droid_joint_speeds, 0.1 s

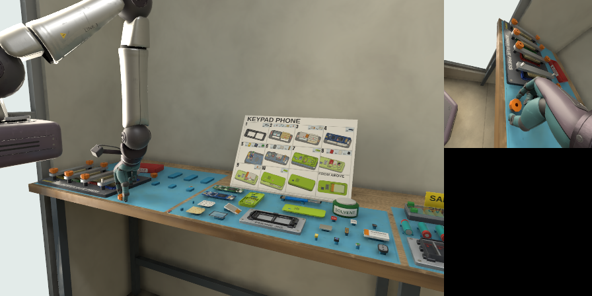R joints 29 57 7 121 -89 -31 4, 389 -10 816, 0 0 -100, 49 87 0, 23, tips 15 20 124, 15 73 125, 7 44 74, -10 40 66, -22 39 60. Torso joints 766. Base. Camera -267 -685 1130, 89 43 -17, 44 -90 2

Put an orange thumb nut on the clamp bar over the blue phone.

[0.00, 0.00, 0.00, 0.00, 0.00, 0.00, 0.00, 0.82, 0.000, 0.000, 0.000, 0.000, 0.000, 0.000, 0.000, 0.000, 0.000, 0.000, 0.000, 0.000, 0.000, 0.000, 0.000, 0.000, 0.000, 0.000, 0.00]
